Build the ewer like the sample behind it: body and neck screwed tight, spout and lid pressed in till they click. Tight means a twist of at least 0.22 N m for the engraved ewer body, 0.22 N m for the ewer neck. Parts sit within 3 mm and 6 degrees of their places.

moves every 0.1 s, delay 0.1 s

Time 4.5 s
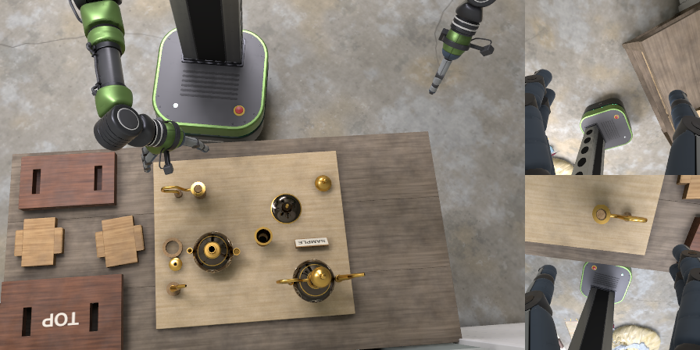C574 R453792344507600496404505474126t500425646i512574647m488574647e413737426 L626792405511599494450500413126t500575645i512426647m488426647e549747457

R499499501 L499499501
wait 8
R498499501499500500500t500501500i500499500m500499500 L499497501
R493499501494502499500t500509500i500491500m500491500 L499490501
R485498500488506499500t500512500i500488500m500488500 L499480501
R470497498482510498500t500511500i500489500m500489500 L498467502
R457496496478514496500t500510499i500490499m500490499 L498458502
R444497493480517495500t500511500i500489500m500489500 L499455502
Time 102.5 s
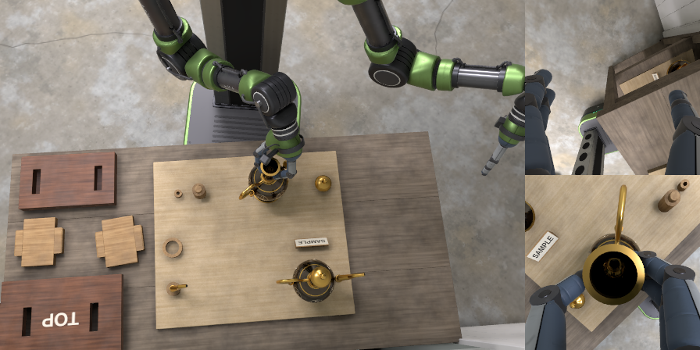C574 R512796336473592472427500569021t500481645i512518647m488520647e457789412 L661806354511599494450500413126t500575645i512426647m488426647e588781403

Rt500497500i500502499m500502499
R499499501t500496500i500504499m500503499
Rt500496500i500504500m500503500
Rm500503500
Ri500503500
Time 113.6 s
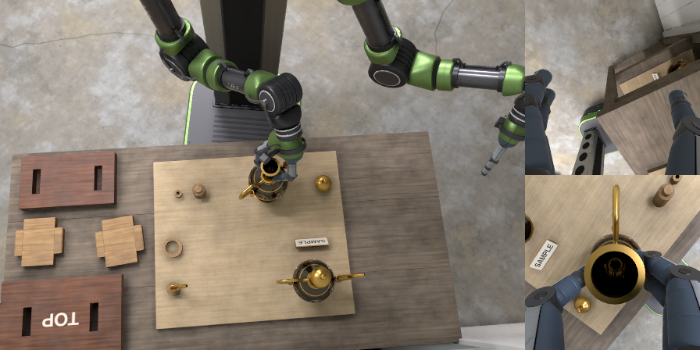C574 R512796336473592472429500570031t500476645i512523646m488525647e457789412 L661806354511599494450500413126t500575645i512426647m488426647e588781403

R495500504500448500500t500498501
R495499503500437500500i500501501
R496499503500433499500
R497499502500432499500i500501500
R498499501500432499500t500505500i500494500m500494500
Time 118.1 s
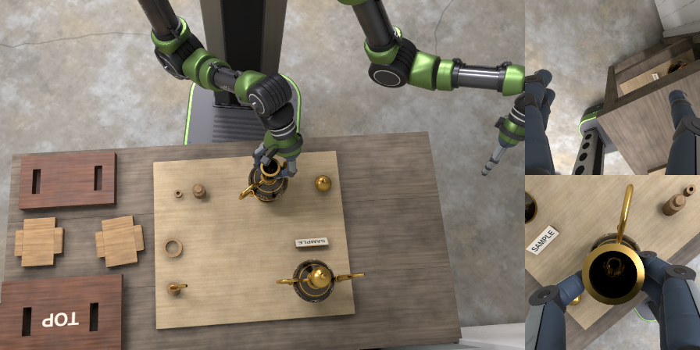C574 R512797336474592471425500566020t500481644i512518646m488519646e456789412 L661806354511599494450500413126t500575645i512426647m488426647e588781403

Rt500496500i500502499m500502499
R498499501t500496500i500503499m500502499
hold
Ri500502500m500502500
Rm500501500
R498500502501488501500t500498501i500502501m500502501
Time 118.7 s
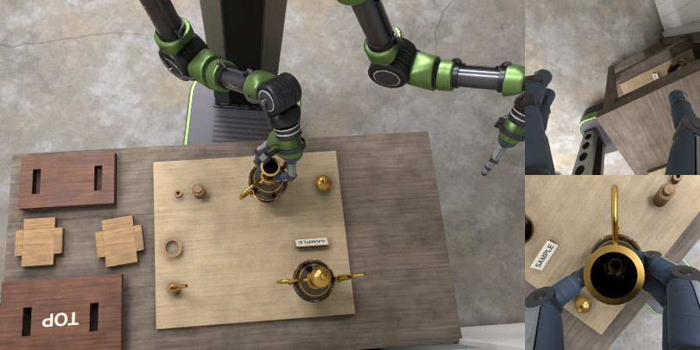C574 R512797336473592472429501571029t500476644i512522645m488523646e457789412 L661806354511599494450500413126t500575645i512426647m488426647e588781403

R497500503501467501500
R496500504501448501500t500498501i500502501
R496499503501437499500m500501500
R496499503500433499500t500499500i500502500
R496499502500432498500i500501500
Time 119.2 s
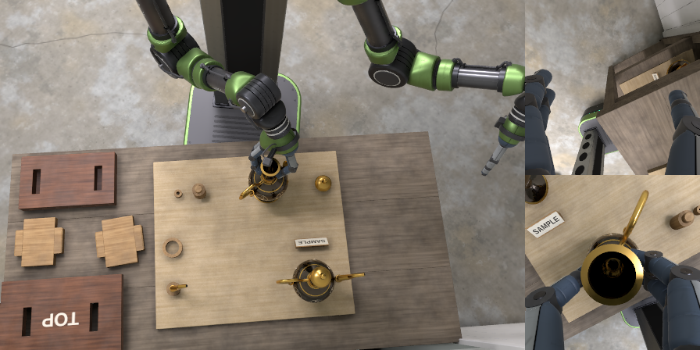C574 R511797337488592463404498526033t500475645i512524646m488524647e450791414 L661806354511599494450500413126t500575645i512426647m488426647e588781403

R497498501500432498500t500505500i500495500m500495500
R498498500501433499500t500505500i500496500
R498498500500445499500t500505500i500496500
R498498500501466499500t500504500i500495500m500495500
R499499501501497500500t500503499i500497499m500498499
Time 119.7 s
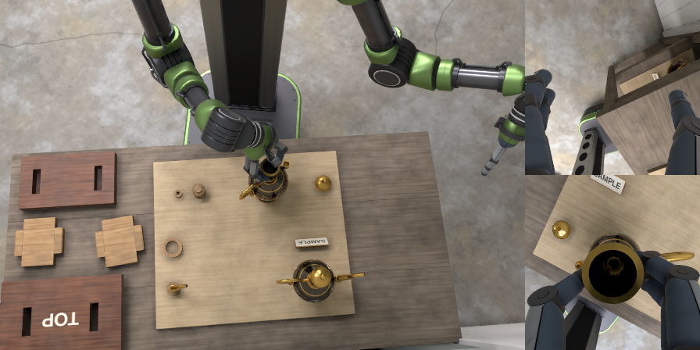C574 R511797337527592472429500430025t500479645i512521646m488520647e448789405 L661806354511599494450500413126t500575645i512426647m488426647e588781403

R501500502500529500500t500508497i500494498m500494498
R502500503500552501500t500511496i500493498m500493498
R502499502499564500500t500511496m500492497
R502499501499568500500t500511496i500493498m500491497
R502499500499569500500
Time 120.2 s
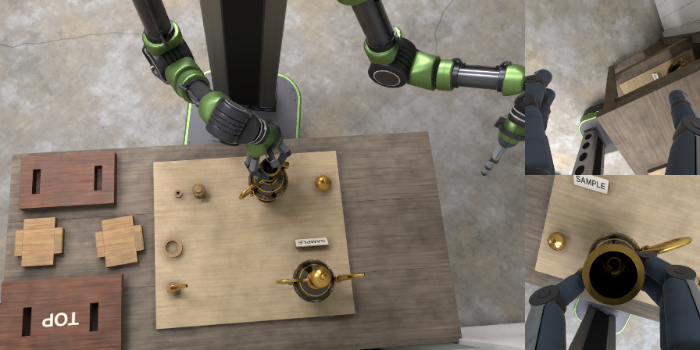C574 R511797337511593464405499467020t500481645i512518646m488519646e447791412 L661806354511599494450500413126t500575645i512426647m488426647e588781403

R502499499499569499500t500511496i500492497m500491497
R502499499498568499500
R501498499498555500500t500506498i500496499m500495499
R500498500498533500500t500500501i500500501m500500501
Rt500498500i500502500m500501500
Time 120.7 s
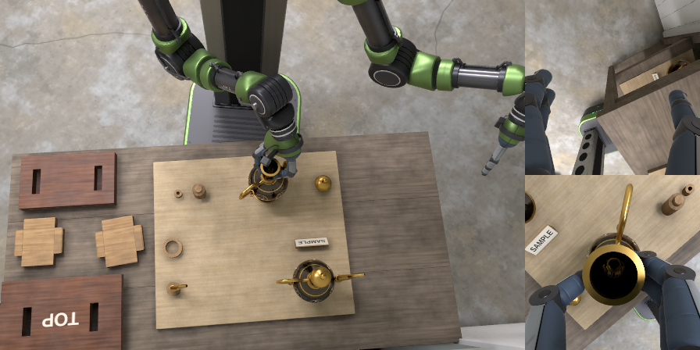C574 R511797336475592471422498562020t500481645i512517646m488519646e455790412 L661806354511599494450500413126t500575645i512426647m488426647e588781403

Rt500497500i500503500m500502500
Rt500496499i500504499m500504499
hold
Rt500498500
Rt500498500i500503500m500502500
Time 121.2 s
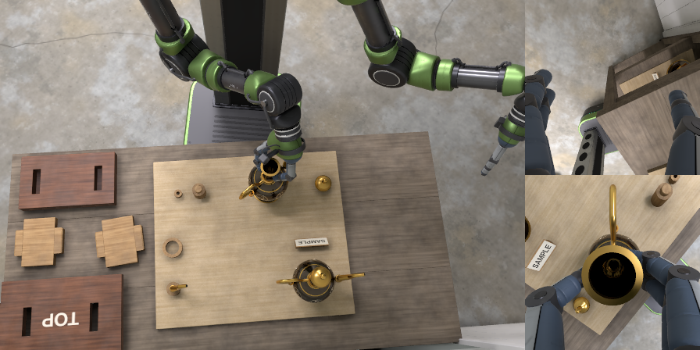C574 R511797336472592473430499571028t500477644i512522646m488523646e457789411 L660806354511599494450500413126t500575645i512426647m488426647e588782403

R500500501500488500500t500498501i500503501
R499500502499466500500m500501501
R497501503499447499500
R496501504499437499500
R496500503500433499500
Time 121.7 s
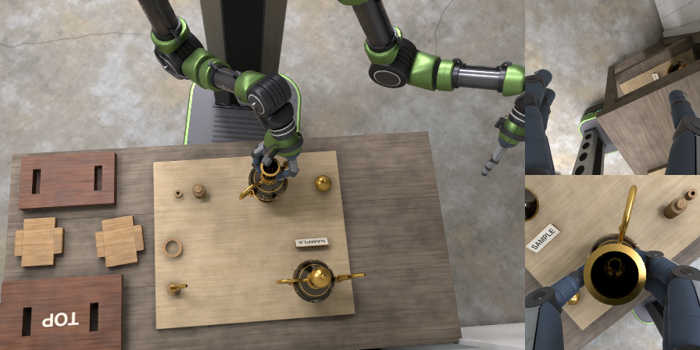C574 R512797336482592465410499544034t500474645i512525646m488525647e452791414 L661806354511599494450500413126t500575645i512426647m488426647e588781403

R497500502500432499500
R498500501500431499500
R497500501500432499500
R497499501500445499500t500505500i500495500m500495500
R497499501501467499500
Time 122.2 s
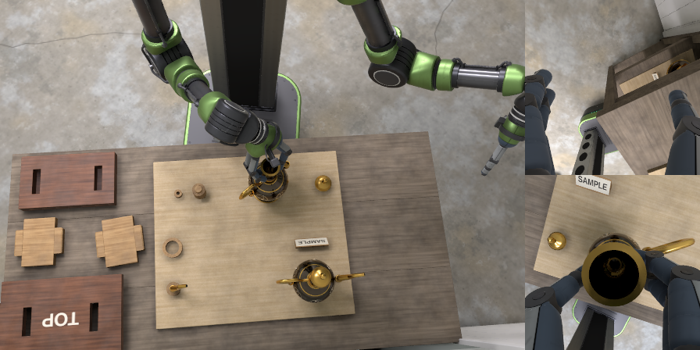C574 R511798337523592468421499439034t500474645i512525647m488525647e447790407 L661806354511599494450500413126t500575645i512426647m488426647e588781403

R498499501501486500500t500505500i500495500m500494500
Rt500505500i500495500m500494500
Rt500505500i500495500m500499500
Rt500505500i500498500
Rt500515493i500488495m500485494
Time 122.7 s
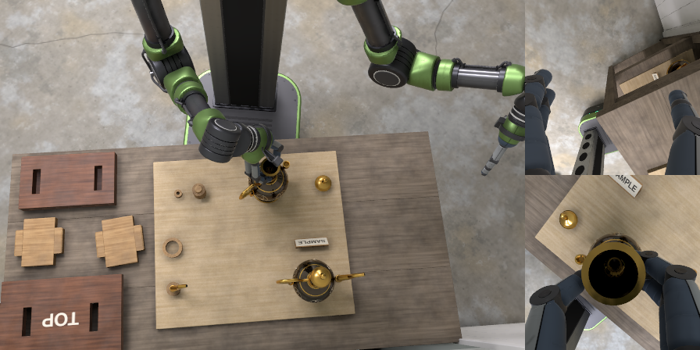C574 R511798337530592474434500425022t500481646i512519647m488521647e448789405 L661806354511599494450500413126t500575645i512426647m488426647e588781403

Rt500529484i500475489m500472488
Rt500530482i500474488m500472487
Rt500529484
Rt500532481i500472487m500469486
Rt500535477i500469484m500467483
Rt500538474i500466482m500464481
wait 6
R499499501500501499500
R499502501500503499500
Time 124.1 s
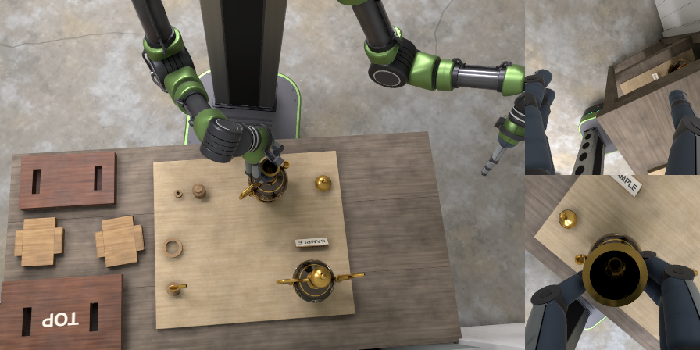C574 R511798337529592474434500425017t500484644i512517646m488519646e448789405 L661806354511599494450500413126t500575645i512426647m488426647e588781403

R499504501500507500500
R499507501500511500500
R499508502500515500500
R499507501501518500500
R500506501501520500500
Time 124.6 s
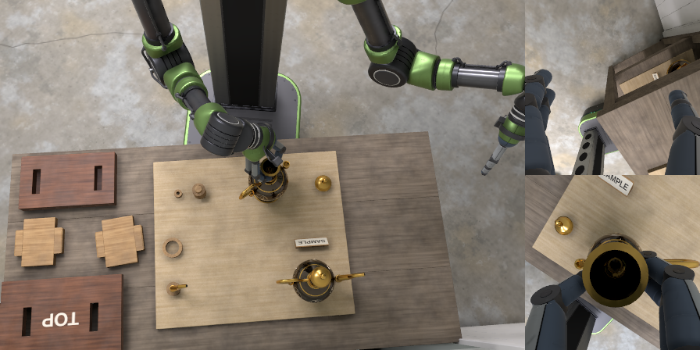C574 R511798337524592469422499437017t500484644i512517646m488519646e447790408 L661806354511599494450500413126t500575645i512426647m488426647e588781403

R500506502501522499500
R500506502501522499500
R500507502501522499500
R500506502501522500500
R500506502501522500500
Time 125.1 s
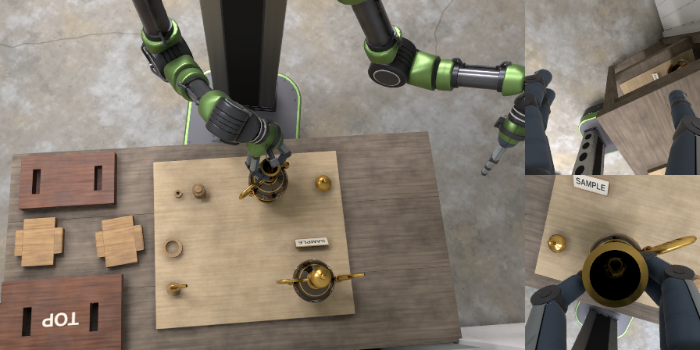C574 R511798337515592463407499462017t500484643i512518646m488519646e446791412 L661806354511599494450500413126t500575645i512426647m488426647e588781403

R500507502501522499500
R500507502500522499500
R500506502500522499500
R500506501501522500500
R500507501501522499500t500537476i500466481
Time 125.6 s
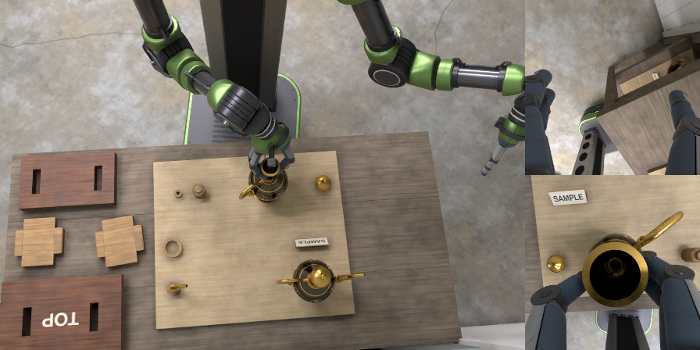C574 R512798337502592460400499495017t500484643i512518646m488519646e446792415 L661806354511599494450500413126t500575645i512426647m488426647e588781403

R500507501501522499500
R500507502500522499500
R500506501500522500500
R500506501500522500500
R500507501500522499500
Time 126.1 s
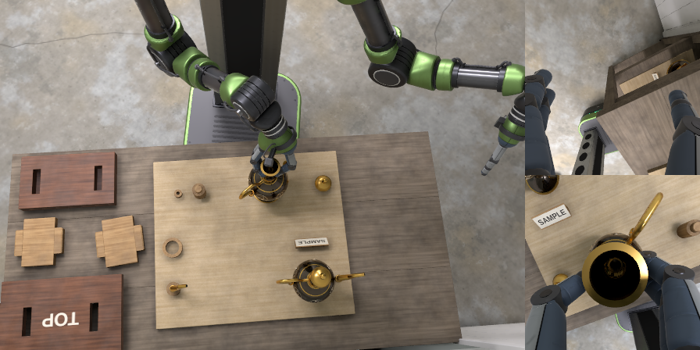C574 R512798336489592462404500527017t500484644i512517646m488519646e449791416 L661806354511599494450500413126t500575645i512426647m488426647e588781403

R500507501500522499500
R500507501500522499500
R500507501501522499500
R500506501500521500500
R500507501500518500500
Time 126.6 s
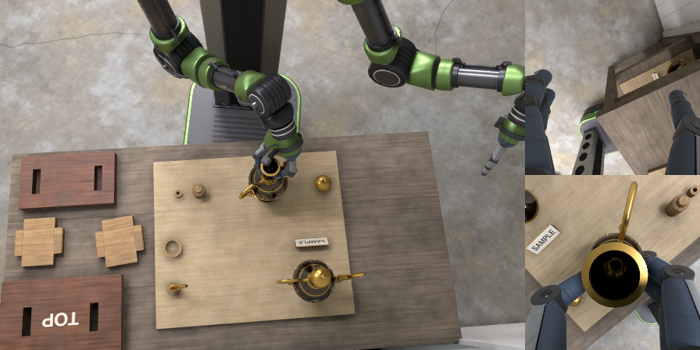C574 R512798336478592468418500557017t500484644i512517646m488519646e453790414 L661806354511599494450500413126t500575645i512426647m488426647e588781403

R500507502500515500500
R500507502500511499500
hold
Rt500538474i500467483
hold
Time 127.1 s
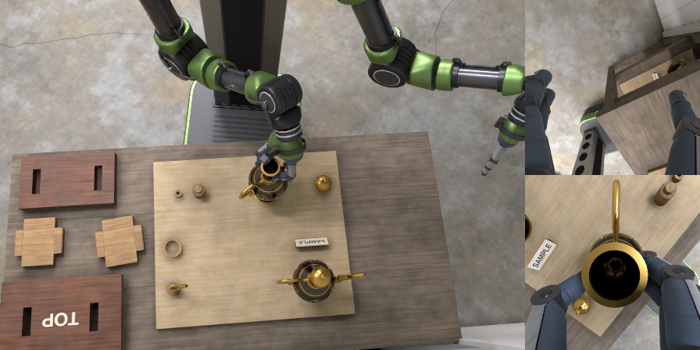C574 R512798336472592472429500571017t500484644i512517646m488519646e457789412 L661806354511599494450500413126t500575645i512426647m488426647e588781403

R500507502
hold
R500506502t500521490i500482493m500481493
R500504502t500499500i500499500m500499500
R500503502t500499500i500501500m500501500
Rt500498500i500502500m500502500
Rt500497500i500503500m500503500
Rt500495501i500504500m500504500
Rt500494501i500504500m500504500
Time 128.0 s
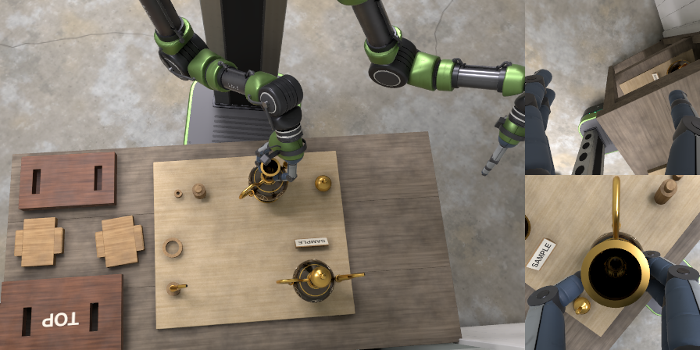C574 R512799336472592472429500571025t500480644i512522647m488522646e456790412 L661806354511599494450500413126t500575645i512426647m488426647e588781403

Rt500495501m500502500
Rm500501500
Rt500498501
R499500501
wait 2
R497496502500479500500
R494493502501458500500
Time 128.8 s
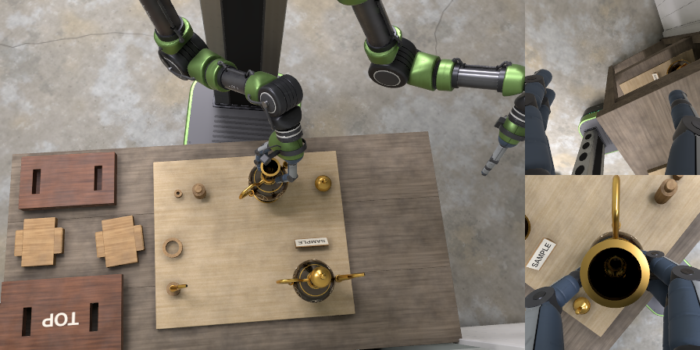C574 R512799336473592472428500570034t500474646i512525647m488525646e455790413 L661806354511599494450500413126t500575645i512426647m488426647e588781403

R493493503500442500500
R494496503500437500500
R496498502500435499500
R498499502500434499500
R498500501500435499500
